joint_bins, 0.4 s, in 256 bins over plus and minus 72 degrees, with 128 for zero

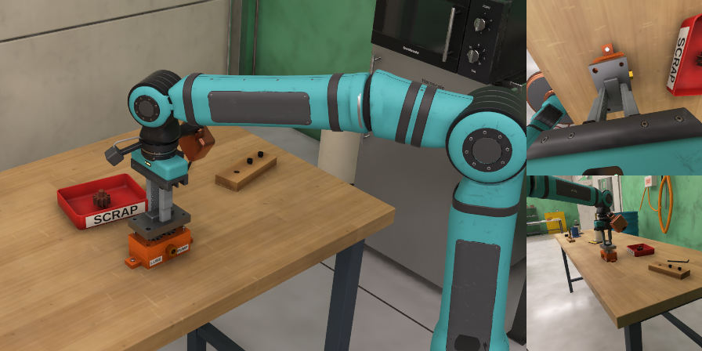R joints -5 -1 101 0 80 117, 649 52 95, 0 0 -100, 93 -37 0, 24. Camera 3 1091 850, 34 -81 -48, -90 -42 6

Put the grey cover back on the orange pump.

128 128 129 128 127 128 0
